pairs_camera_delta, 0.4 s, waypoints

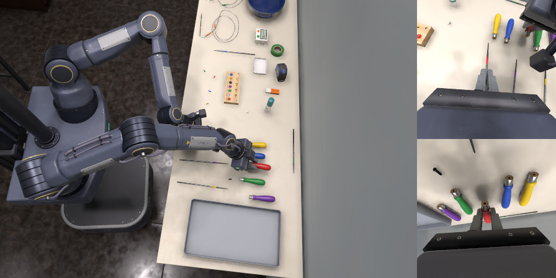R 177 98 1167, 57 42 70, 22 -90 37, 17. L 5 -9 1206, 63 32 71, 7 88 -46, 4. Base. Camera 1150, 3 -41 -91

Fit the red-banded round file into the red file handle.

R: position x=-66 y=-37 z=-26 rotation rx=+20.3 ry=-6.5 rz=+7.0 grip=-17 | L: position x=-18 y=-29 z=-68 rotation rx=-24.6 ry=-12.1 rz=-3.8 grip=-4 | base forward=+0 left=+0 turn_left=+0.0
